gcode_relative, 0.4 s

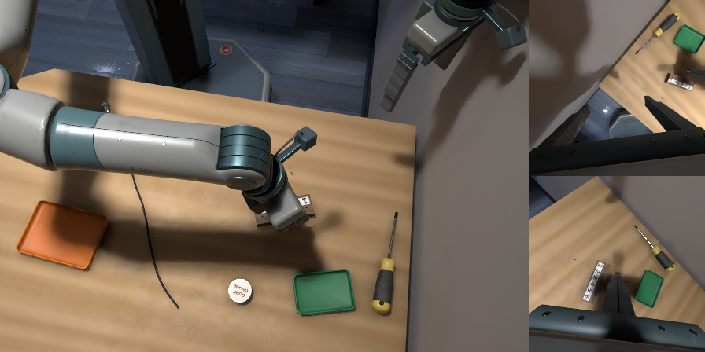R 739 -194 887, 25 27 -93, 95 -25 18, 1. L 708 85 1017, 0 0 -100, 0 -100 0, 128. Camera 874 -394 1625, -30 25 -92, 63 77 1

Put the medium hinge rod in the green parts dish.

T1 G91 G1 X36.3 Y-9.5 Z-1.6 A-13.5 B-0.8 C10.2 S0.0
